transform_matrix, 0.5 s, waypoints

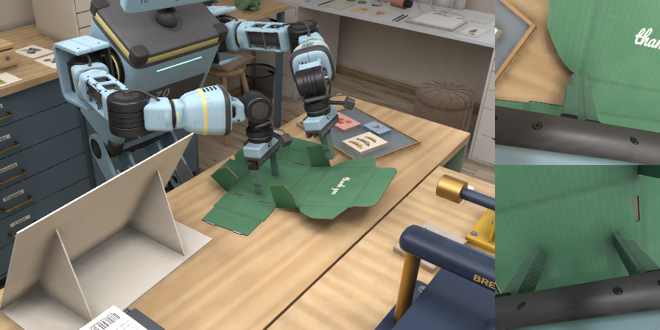R 597 -62 16, 17 5 -98, 30 -96 0, 89. L 671 103 59, 31 9 -95, 26 -97 -1, 0. Base. Camera 1446 -962 808, -61 60 -52, 70 72 0
right matrix: 0.940 0.297 0.171 0.597 0.292 -0.955 0.050 -0.062 0.178 0.003 -0.984 0.016; gripper: 0.089
left matrix: 0.914 0.259 0.311 0.671 0.243 -0.966 0.091 0.103 0.324 -0.007 -0.946 0.059; gripper: 0.000
base: 0.000 0.000 0.000

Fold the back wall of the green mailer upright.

right matrix: 0.939 0.294 0.181 0.599 0.295 -0.955 0.022 -0.063 0.179 0.033 -0.983 -0.001; gripper: 0.090
left matrix: 0.859 0.258 0.442 0.619 0.224 -0.966 0.129 0.085 0.460 -0.012 -0.888 0.070; gripper: 0.001
